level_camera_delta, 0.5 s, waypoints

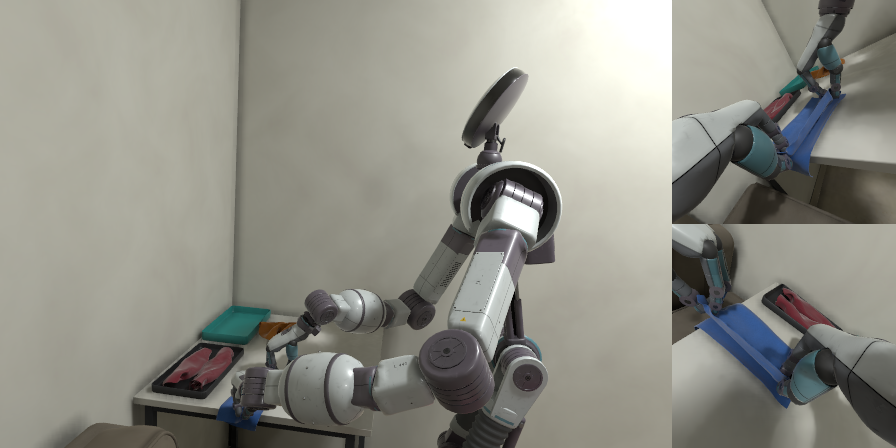R -129 679 1333, 3 100 0, -100 3 9, 0, tips 20 49 152, 28 65 155, 6 64 154. L -204 684 1139, -13 93 35, 48 36 -80, 0, tips 22 -49 153, 30 -67 154, 6 -61 154. Base. Camera 704, 1 14 99, 100 -6 0

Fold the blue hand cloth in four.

R500501501500500500506t501495501i502505500m500508501 L499500499500500500504t499504500i500498500m500490500 B500500500
